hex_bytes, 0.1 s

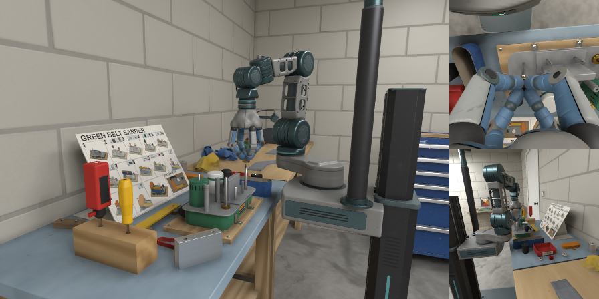R 74 187 976, 0 100 0, -94 0 -33, 7, tips 0 -14 152, 13 0 153, 0 12 152, -12 0 153. Base. Camera 370, 0 17 99, 100 -1 0

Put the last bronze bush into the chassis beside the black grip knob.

800801821800800800FFF800800800800800800800800800800800800800800800
